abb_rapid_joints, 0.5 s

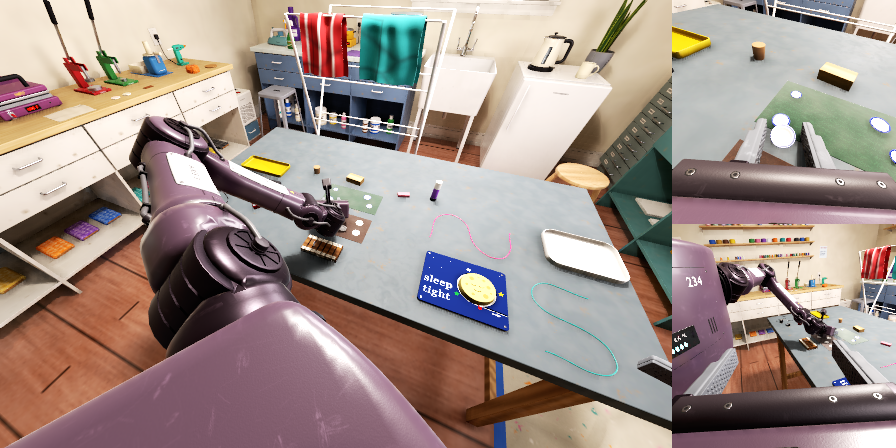R joints 27 68 -21 126 -43 55 -117, 339 -71 282, -28 96 -7, 96 28 1, 110. L joints 42 95 -86 111 2 -64 -57, 428 607 15, 49 75 -44, 84 -55 0, 40. Torso joints 679. Camera 97 68 552, 38 58 -72, 84 -55 0
T_ROB_R: MoveAbsJ [27.5,67.5,-20.6,126.4,-42.5,55.3,-116.5], vmax, fine, tool0;
T_ROB_R: g_MoveTo 110.0;
T_ROB_L: MoveAbsJ [42.3,95.5,-85.6,110.8,2.2,-64.1,-56.7], vmax, fine, tool0;
T_ROB_L: g_MoveTo 39.6;
Set_torso [679.4];

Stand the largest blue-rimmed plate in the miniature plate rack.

T_ROB_R: MoveAbsJ [27.5,67.5,-20.6,126.5,-42.6,55.3,-116.5], vmax, fine, tool0;
T_ROB_L: MoveAbsJ [42.2,95.1,-85.6,110.6,2.4,-64.5,-56.8], vmax, fine, tool0;
T_ROB_L: g_MoveTo 31.3;
